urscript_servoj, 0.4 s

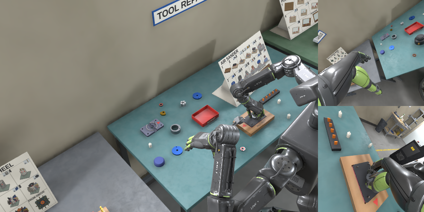R joints 88 35 -111 90 -78 103 22, 402 -244 906, 0 -1 -100, -84 -54 1, 20, tips 15 29 124, 24 64 125, 6 63 125, -10 41 57, -21 41 52. L joints 103 88 -46 130 103 -106 44, 291 342 1248, 0 0 -100, -100 0 0, 96, tips 15 12 123, 21 -106 124, 4 -106 125, -13 -107 122, -28 -104 102. Torso joints 471. Base. Camera -196 959 2266, 55 -47 -69, -72 -69 -10
servoj([1.5357, 0.6141, -1.9351, 1.5707, -1.3615, 1.7927, 0.3812]) # right
rq_move(203) # right
set_thumb([0.015, 0.029, 0.124]) # right
set_index([0.024, 0.064, 0.125]) # right
set_middle([0.006, 0.063, 0.125]) # right
set_ring([-0.010, 0.041, 0.057]) # right
set_little([-0.021, 0.041, 0.052]) # right
servoj([1.7922, 1.5376, -0.7982, 2.2760, 1.7923, -1.8431, 0.7637]) # left
rq_move(0) # left
set_thumb([0.015, 0.012, 0.123]) # left
set_index([0.021, -0.106, 0.124]) # left
set_middle([0.004, -0.106, 0.125]) # left
set_ring([-0.013, -0.107, 0.122]) # left
set_little([-0.028, -0.104, 0.102]) # left
set_torso([0.471])
set_base([0.000, 0.000, 0.0000])

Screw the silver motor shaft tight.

servoj([1.4665, 0.7693, -1.8231, 1.4616, -1.0815, 1.6146, 0.9271]) # right
rq_move(242) # right
set_thumb([0.017, 0.045, 0.119]) # right
set_index([0.023, 0.056, 0.122]) # right
set_middle([0.006, 0.055, 0.122]) # right
set_ring([-0.010, 0.043, 0.056]) # right
servoj([1.7930, 1.5392, -0.7976, 2.2763, 1.7939, -1.8431, 0.7630]) # left
set_base([0.000, 0.000, -0.0001])
